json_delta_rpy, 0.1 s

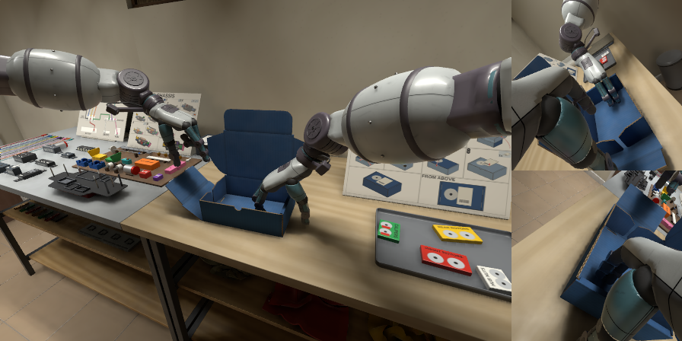R 635 -99 878, 1 -8 -100, -7 99 -8, 100, tips 22 -2 153, 30 118 154, 6 118 154. L 636 181 1013, 3 -24 -97, -8 97 -24, 57, tips 22 -4 156, 22 -108 157, 9 -54 85. Base. Camera 116 -264 1279, 82 38 -43, 40 -92 -4

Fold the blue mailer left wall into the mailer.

{"right": {"grip": 0.82}, "left": {"position": {"x": -1.4, "y": 14.8, "z": 0.4}, "rotation": {"roll": -0.6, "pitch": -0.1, "yaw": 0.0}, "grip": 0.58, "thumb": {"thumb_x": 0.0, "thumb_y": -3.2, "thumb_z": 0.1}, "index": {"index_x": 0.0, "index_y": 2.9, "index_z": 0.0}}}
